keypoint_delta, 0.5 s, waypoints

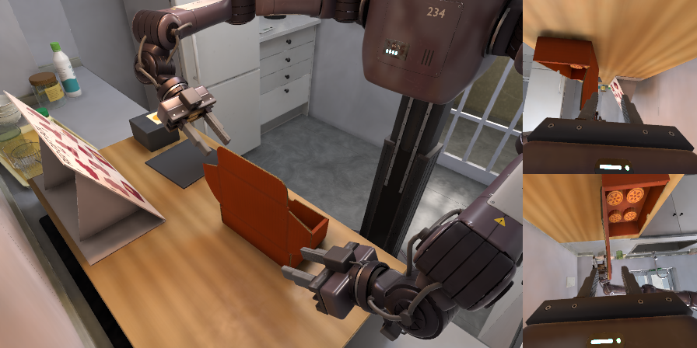R -97 382 561, 62 53 -57, 68 0 73, 42. L 61 478 339, -65 47 60, -68 0 -73, 42. Camera 711, 0 64 77, 100 1 0

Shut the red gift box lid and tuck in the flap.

R531508471502500504496500497 L484501516499499499499499500
